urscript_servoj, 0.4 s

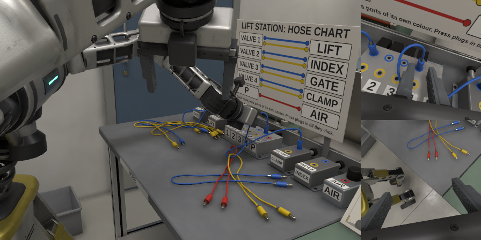R joints 134 68 -100 111 134 -85 -24, 358 -206 319, 10 51 -85, 96 -28 -5, 100. L joints 100 28 -123 88 35 -70 -68, 644 230 91, 77 39 -50, 46 -89 1, 21. Torso joints 387. Base. Camera 287 -673 431, 12 94 -33, 99 -12 0
servoj([2.3451, 1.1927, -1.7523, 1.9384, 2.3306, -1.4879, -0.4119]) # right
rq_move(23) # right
servoj([1.7429, 0.4820, -2.1543, 1.5310, 0.6091, -1.2196, -1.1885]) # left
rq_move(206) # left
set_torso([0.387])
set_base([0.000, 0.000, 0.0000])

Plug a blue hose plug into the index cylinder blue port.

servoj([1.8439, 0.5275, -2.0720, 1.6874, 0.7034, -1.3384, -1.1763]) # left
set_base([0.000, 0.000, -0.0001])
